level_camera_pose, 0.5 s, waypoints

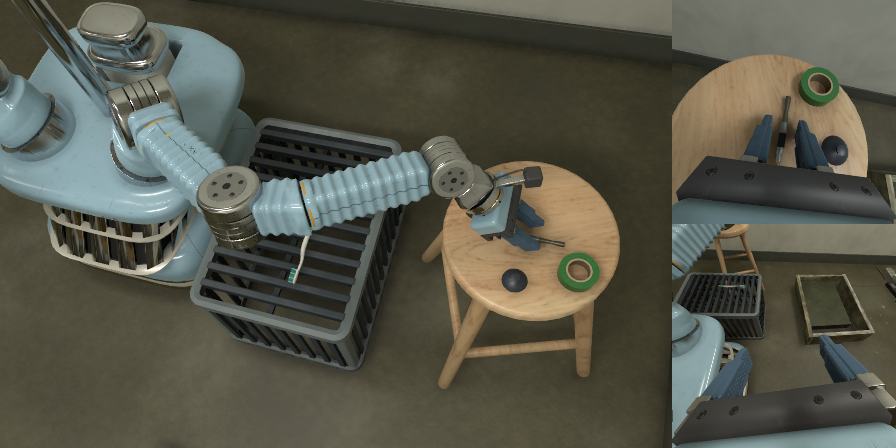R -794 799 372, 71 65 -27, -20 -19 -96, 94. L 199 970 420, 64 75 -18, -27 0 -96, 34. Camera 1441, -12 90 42, 99 13 0
R301700343571565473480481404094 L550742355564575482473500404034

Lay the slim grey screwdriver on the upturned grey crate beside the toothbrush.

R301700343571565473481481404094 L550743355564575482473500404000
